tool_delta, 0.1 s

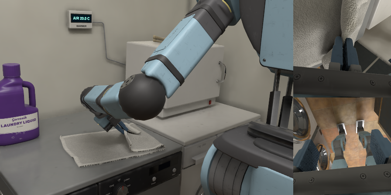R 807 297 1024, 0 100 0, 66 0 -75, 94. L -71 409 1035, 59 74 33, 64 -67 37, 4. Camera 1328, 1 27 96, 100 -5 0

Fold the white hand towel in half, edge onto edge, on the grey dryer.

R500500500 L499464468500500500496
